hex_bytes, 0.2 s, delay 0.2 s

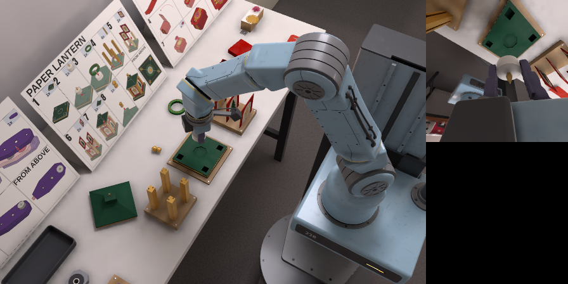R -32 995 697, 0 100 -1, -33 1 94, 36. Camera 1989, 0 82 57, 100 0 0

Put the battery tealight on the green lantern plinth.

7F880B970800800800A3C
